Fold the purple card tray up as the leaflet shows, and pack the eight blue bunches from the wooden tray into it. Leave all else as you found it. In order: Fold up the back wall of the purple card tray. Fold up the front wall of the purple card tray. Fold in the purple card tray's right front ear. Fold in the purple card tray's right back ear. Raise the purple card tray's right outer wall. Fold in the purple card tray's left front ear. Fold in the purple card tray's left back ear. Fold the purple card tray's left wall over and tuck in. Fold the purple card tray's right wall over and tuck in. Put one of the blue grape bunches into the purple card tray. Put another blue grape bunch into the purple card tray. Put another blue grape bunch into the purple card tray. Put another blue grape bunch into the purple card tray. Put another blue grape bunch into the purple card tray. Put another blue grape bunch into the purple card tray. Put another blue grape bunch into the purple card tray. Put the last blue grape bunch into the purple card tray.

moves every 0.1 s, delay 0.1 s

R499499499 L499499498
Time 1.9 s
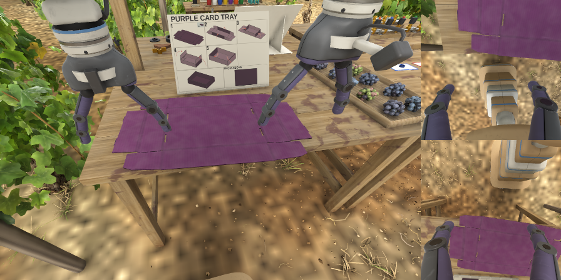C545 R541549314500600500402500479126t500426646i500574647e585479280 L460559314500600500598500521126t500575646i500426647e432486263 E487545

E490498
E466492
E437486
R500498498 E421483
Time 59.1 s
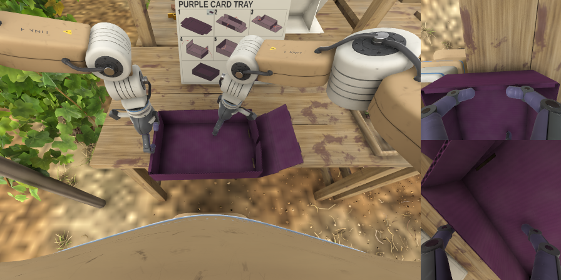C560 R513632348494597525446518418107t500437646i500560647e562542305 L456627323500600500500500600048t500532630i500468630e412531305 E500560

R536452484502484506500t500506500i500489500 L526487503t500500501i500500501
R555463476503477510500t500506500i500489500e599490487 L544500509t500500499i500501499
R568471472503472513500t500507500i500489495e610501468 L549516510t500500498i500501498
R571477471503470514500t500508500i500488491e601504452 L542529508
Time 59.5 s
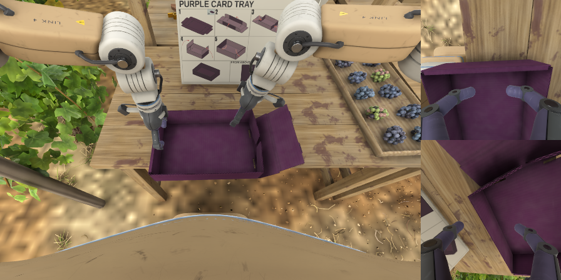C560 R527615342480594527463518409088t500444646i500549647e589535303 L466624325500600499499501600048t500532632i500468632e423531307 E500560

R570485471503469514500t500508500i500487485e586504441 L528538504
R569493471503469513500t500508497i500495493e565504440 L515541500
R569497471503469514500t500508494i500497493e547502446 L504533499
R568502473503470514500t500508491i500499497 L499521500
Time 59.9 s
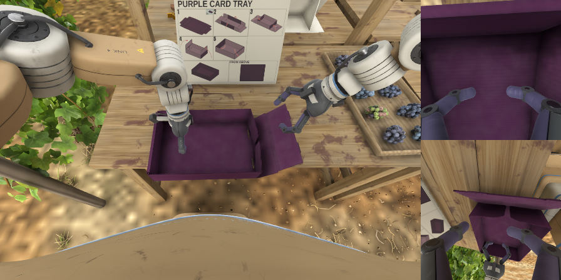C560 R555609330453587516502520402062t500455645i500533634e624537279 L478640327499600499499501600048t500533630i500468631e437542306 E500560

R552518478503476511500t500506492i500498497 L498514499
R531532485502484508500t500504494 L499509500
R507540492501492504500t500503496 L499508499t500500501
R489540497t500503496
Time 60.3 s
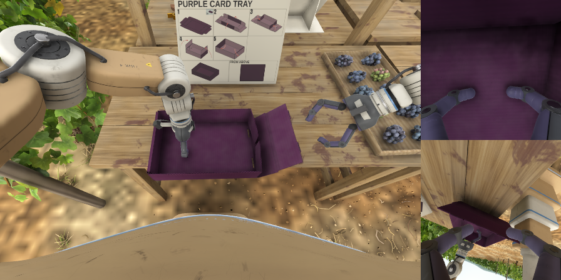C560 R577616321436577500532527409051t500464635i500532631e632539269 L479645328500600500499500600049t500532629i500467629e439546306 E500560

R479534499t500503498i500498499 Li500501503
R476525499t500503501i500493498 Lt500501503
R484513499t500500499i500501500 L499506498i500502504
R494504499t500500498
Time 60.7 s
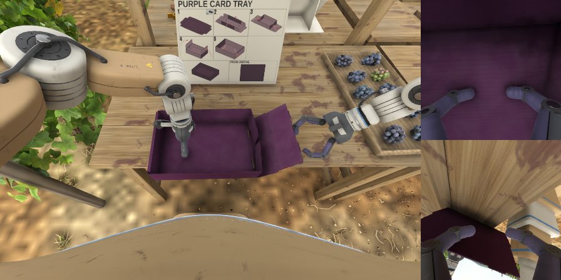C560 R570631320435576499534527410045t500467633i500530630e628547274 L479646328500600500499500600049t500532628i500467628e439546306 E500560

Ri500504501 Lt500501503i500502504
Lt500501504i500502505
Rt500500499
hold
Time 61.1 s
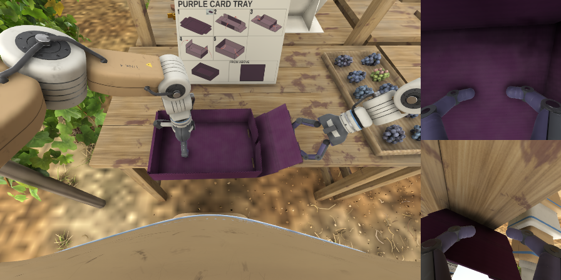C560 R569632320435576499533527410048t500467631i500532631e628548274 L479645328500600500499500600049t500532629i500467629e439546306 E500560

R493494499501499500500
R483486499502498501500 Li500502504
R473479500503496503500 Lt500502503
R467477500505493504500 Li500503504
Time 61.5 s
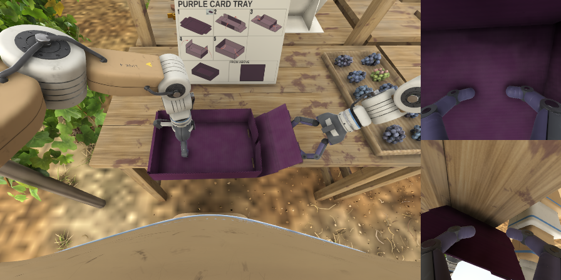C560 R565630320435576500534529411048t500467630i500532631e628547274 L479645328500600500499500600048t500532630i500467630e439546306 E500560

R463480500509489504500
R460486501513485502500
R462490503517481500500 Lt500502503
R468493504519479497500
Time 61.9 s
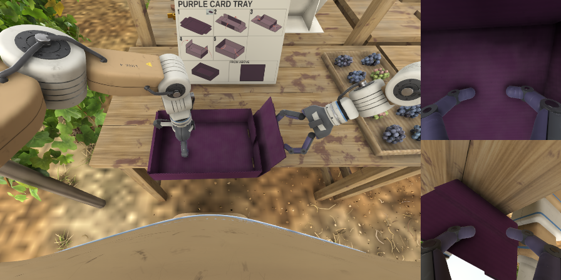C560 R548622321432573498549544425048t500468630i500532631e623547280 L479645328500600500499500600048t500532630i500467630e439546306 E500560

R472497504520478496500 Li500503504
R474502504520477495500e480493520
R477507504519477494500 Lt500501502
R480511505519476494500
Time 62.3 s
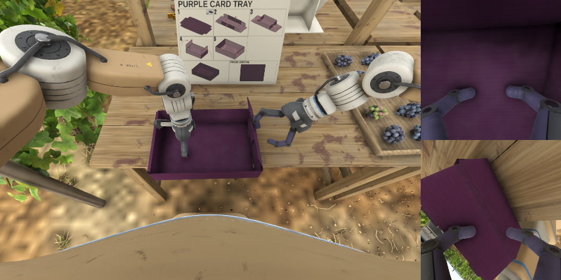C560 R537623323437578499572557460047t500468630i500532631e615545289 L479646328500600500499500600048t500532630i500467630e439546306 E500560

R483518503517477493500t500498501
R488522502514480491500t500498502
R493519501509486492500
R497510500504494496500t500497502 Lt500500502
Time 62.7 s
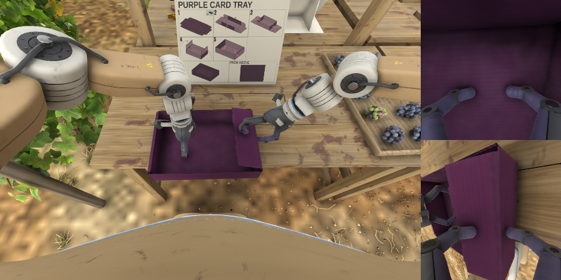C560 R532630325447584499584553498048t500468629i500532631e606546295 L479646328500600499499501600048t500532630i500467630e440547306 E500560

Rt500498502
hold
Ri500499500
R498502498500501493500t500504500i500493498
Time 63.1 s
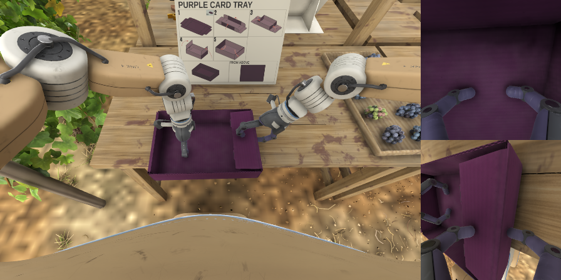C560 R532632326448585499585552502050t500466630i500533631e606546295 L479646328500600499499501600048t500532630i500467630e440547306 E500560

R497503498500501482500 Lt500499502
R496506499500500477500
R496509499500500480500
R498511498500507482500
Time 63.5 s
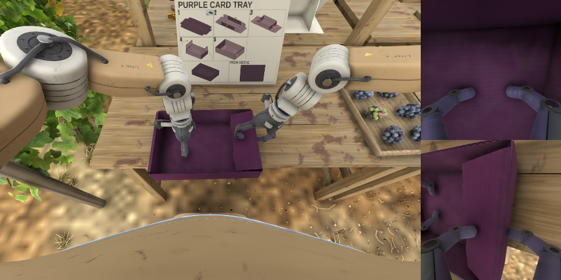C560 R531634326469595499595531502045t500470630i500531629e593541302 L479646328500600499499501600048t500532630i500467630e440547306 E500560

R499515496499517482500i500495500 Lt500499502
R500517495498529484500
R502517495497540489500
R504514496497546493500i500497501
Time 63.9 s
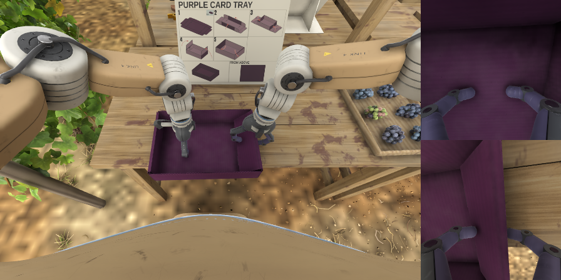C560 R532639325490599502597510480044t500470629i500530629e582543305 L479646328500600499499501600048t500532630i500467630e440547306 E500560

R506512498497546495500t500500501i500498500 Lt500498502
R507508499498542497500i500498500
R507503499498536498500i500499500
R507501498498531499500t500502499i500496499
